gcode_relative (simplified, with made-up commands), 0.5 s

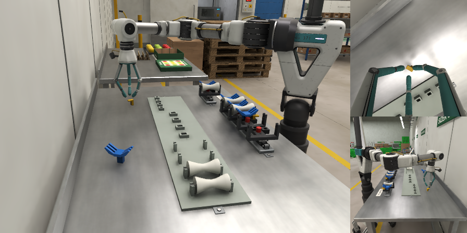R 274 -701 55, 0 0 -100, -89 45 1, 27, tips 0 -20 199, 17 10 199, -17 10 199. Base. Camera 1272 65 438, -82 -43 -37, -47 88 2

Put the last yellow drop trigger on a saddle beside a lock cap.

G91 G1 X0.3 Y0.6 Z-7.8 A0.1 B-0.2 C-0.2 S26.7
